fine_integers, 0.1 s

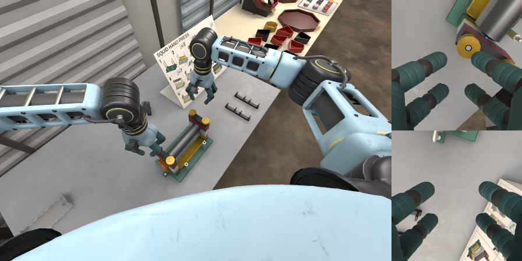R 523 -123 188, -1 1 -100, 55 84 0, 41, tips 19 -29 131, 19 29 131, -19 28 131, -19 -28 131. L 318 97 228, -2 5 -100, -31 -95 -4, 22, tips 19 21 130, 19 -17 129, -19 -16 129, -19 16 129. Base. Camera 117 -14 672, 46 -10 -88, -21 -98 0
52265,-12298,18780,-8982,-30013,-77,4143,1868,-2875,13092,1857,2889,13110,-1857,2841,13080,-1857,-2848,13092,31814,9693,22816,-30614,4794,452,2178,1895,2109,12985,1857,-1689,12915,-1857,-1600,12890,-1857,1644,12891,0,0,0

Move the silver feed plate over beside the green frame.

54286,-13868,17097,-9009,-30091,-63,4183,1870,-2892,13093,1857,2925,13111,-1857,2849,13083,-1857,-2838,13090,37961,15523,19297,-30170,3046,916,2671,1894,2230,13075,1857,-2233,13082,-1857,-2227,13081,-1857,2190,13059,4,-3,-1
